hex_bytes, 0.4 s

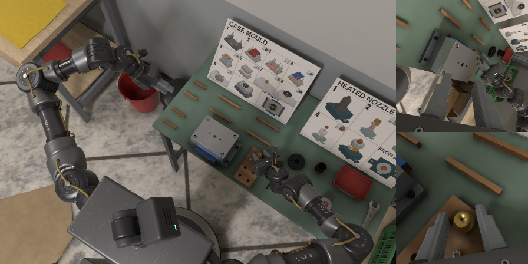R 228 1310 411, -18 71 68, 97 0 26, 36. L -136 1070 589, 68 71 -18, 69 -70 -19, 28. Base. Camera 1347, -2 93 37, 100 2 0

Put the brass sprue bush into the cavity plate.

800800800800800800FFF800800800800800800BF1800800800
